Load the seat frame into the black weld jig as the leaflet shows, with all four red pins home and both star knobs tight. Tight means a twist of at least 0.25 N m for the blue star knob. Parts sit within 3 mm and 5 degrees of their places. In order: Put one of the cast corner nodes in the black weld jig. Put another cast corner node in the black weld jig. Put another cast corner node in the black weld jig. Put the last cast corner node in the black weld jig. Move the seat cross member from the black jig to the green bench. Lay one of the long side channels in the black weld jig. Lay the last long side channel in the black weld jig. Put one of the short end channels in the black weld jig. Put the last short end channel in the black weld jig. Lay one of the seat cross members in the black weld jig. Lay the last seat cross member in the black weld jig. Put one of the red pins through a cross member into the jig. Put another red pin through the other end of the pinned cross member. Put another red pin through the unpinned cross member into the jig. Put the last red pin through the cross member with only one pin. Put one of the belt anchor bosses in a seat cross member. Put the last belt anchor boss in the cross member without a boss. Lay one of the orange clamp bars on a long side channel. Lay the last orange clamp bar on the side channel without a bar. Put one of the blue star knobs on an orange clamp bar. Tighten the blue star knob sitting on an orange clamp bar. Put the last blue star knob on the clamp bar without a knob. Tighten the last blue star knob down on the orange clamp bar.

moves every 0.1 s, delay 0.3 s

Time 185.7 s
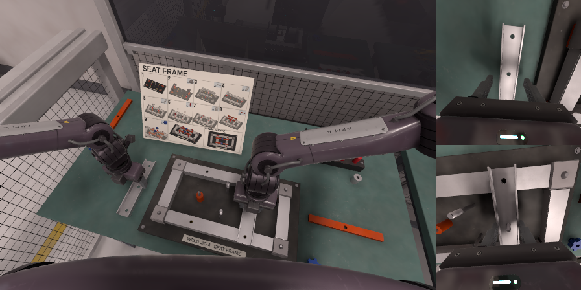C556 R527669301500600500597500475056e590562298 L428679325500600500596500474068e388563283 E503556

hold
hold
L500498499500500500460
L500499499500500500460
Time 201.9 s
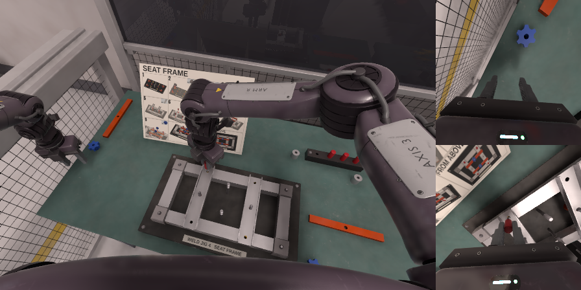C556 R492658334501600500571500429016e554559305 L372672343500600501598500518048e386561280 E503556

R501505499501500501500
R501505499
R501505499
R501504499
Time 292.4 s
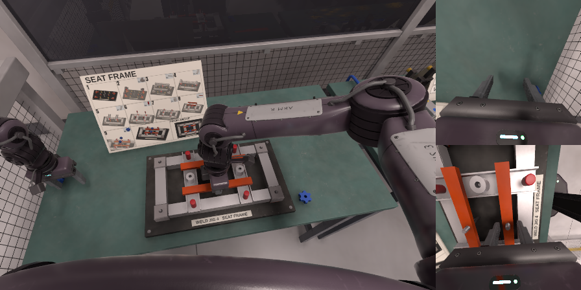C556 R501659317500600501517501401037e567562305 L372671324500600500403500476066e375557262 E503556

R521492498500494500500 L468497511
R532497498500490500500 L477497508
R541500497500488500500 L486498504
R547503496500486500500e536492489 L494498501
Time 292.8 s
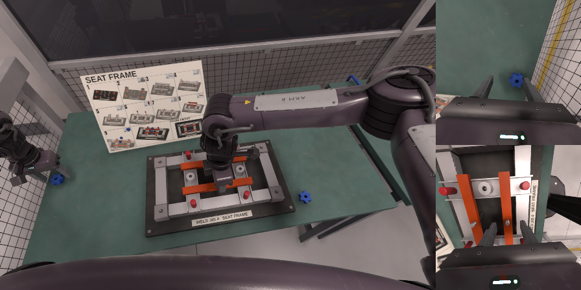C556 R506654317500600500522500402065e574558304 L358671329500600500403500476066e379559268 E503556

R550505496500485500500e537492486
R550506497500485500500e538492483
R550508496500485500500
R550509497500484500500
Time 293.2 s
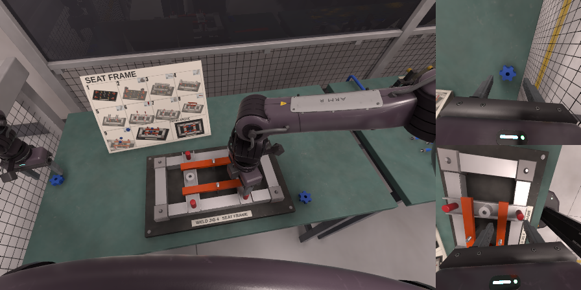C556 R525655316500600501541500409066e590555299 L354670330500600500403500476066e380560271 E503556

R550510497500484500500
R550511497500485500500
R549512496500485500500
R549513496500485500500
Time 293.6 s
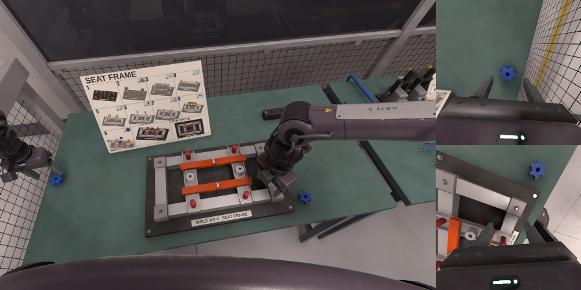C556 R549660315500600500564500423066e606553289 L354671330500600500403500476066e380560271 E503556

R546513497500486500500e520505476
R539514498500488500500
R531514497500491500500
R521512499501494500500
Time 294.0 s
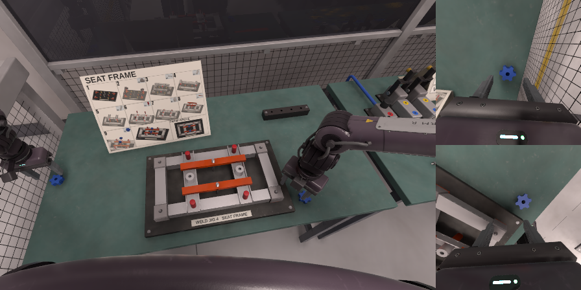C556 R569666314500600500579500439066e617554277 L353671330500600500403500476066e380561272 E503556

R511509499501496500500e502508496
R505505498
hold
hold
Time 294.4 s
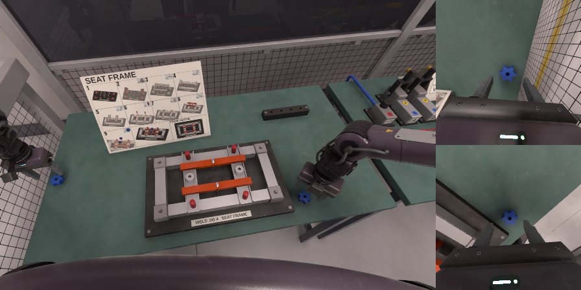C556 R576671314500600500584500446066e620556272 L353670330500600500403500476066e380560272 E503556

hold
L502505498
L503512498
L503517498
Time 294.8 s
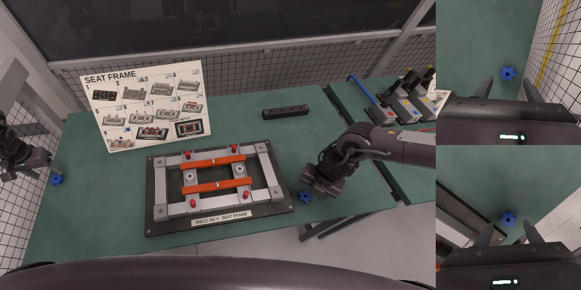C556 R577671314500600501584500446066e620556272 L353670330500600500403500476066e380560272 E503556

L502520498499500500500
L501517498
L501512498
R501499499 L501505498501500500500
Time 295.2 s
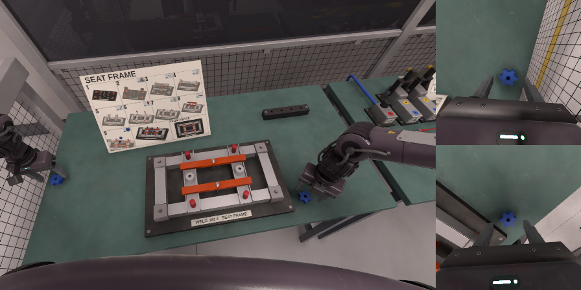C556 R577671314500600501584500446066e620556272 L354678330500600499403500476066e382565275 E503556

hold
hold
L501499499500500500460
L501499500500500500460
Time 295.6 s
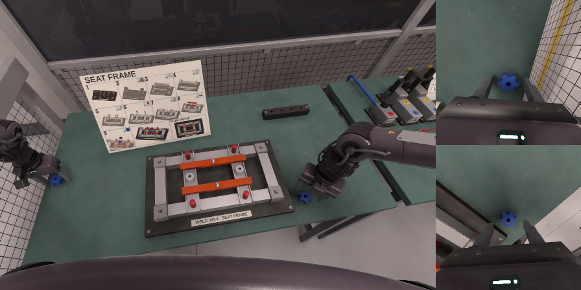C556 R577670314500600501584500446066e620556272 L354681330500600500403500476066e383567275 E503556

L501499499500500500460
hold
hold
L501498499500500500460
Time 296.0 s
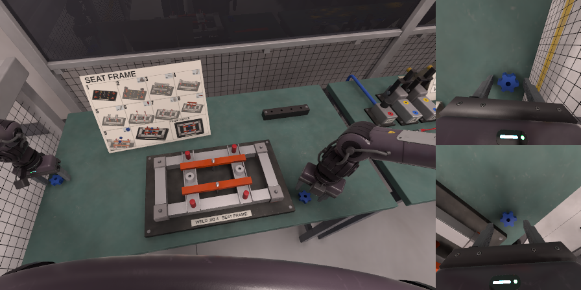C556 R577670314500600501584500446066e620556272 L354681330500600500403500476066e383567276 E503556

L501498499500500500460
hold
L502498499
L503492499500501501500e500492501
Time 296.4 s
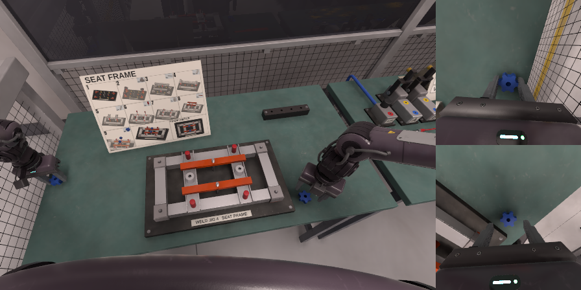C556 R577670314500600501584500446066e620556272 L354681330501600499403500476040e384567276 E503556

L505485499
L514484499500503500500
L526486500500506499500
L538486501500508500500
L546485502500510500500
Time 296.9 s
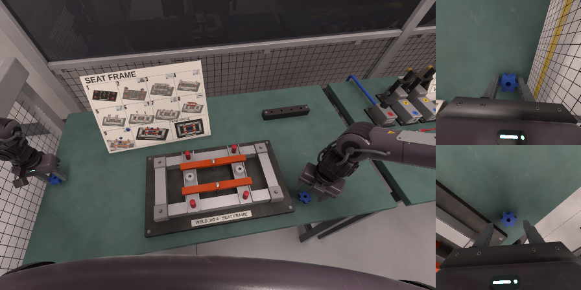C556 R577671314500600501584500446066e620556272 L355678330500600500403500478040e381563274 E503556

L550485502500511500500
L552485502500511500500
L552487502500511499500e503493508
L553487503500512499500
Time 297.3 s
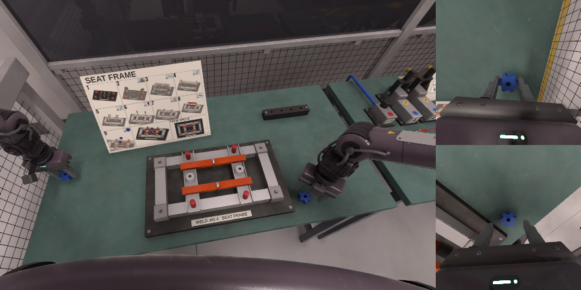C556 R577671314500600501584500446066e620556272 L375671331500600500400500493040e379559270 E503556

L553487503500512500500
L552488502500512500500
L552488502500512500500
L552488502500511500500
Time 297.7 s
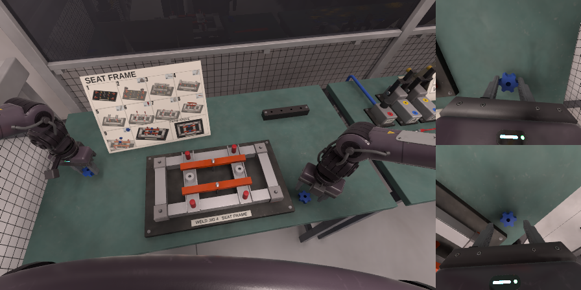C556 R577671314500600501584500446066e620556272 L395666333500600500400500509040e380556273 E503556

L552489502500511500500e517497525
L553489503500512500500
L552489503499512499500
L552490502499512499500
